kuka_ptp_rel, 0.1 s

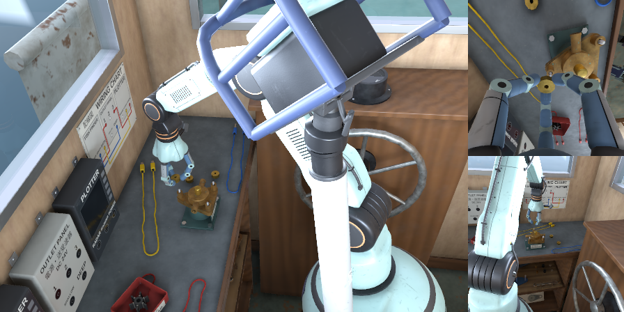R joints -1 23 97 0 52 -162, 492 10 139, 0 1 -100, -95 30 0, 21, tips 0 -19 146, 16 9 146, -16 9 146. Torso joints 251. Base. Camera -201 651 1010, 45 -60 -66, -83 -56 -5

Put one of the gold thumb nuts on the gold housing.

PTP_REL {A1 -0.14, A2 0.34, A3 0.63, A4 -0.02, A5 -0.88, A6 -1.34}
GRIP(6.3)
SET_index({index_x 1.0, index_y 0.0, index_z 1.0})
SET_middle({middle_x -1.0, middle_y 0.0, middle_z 0.0})
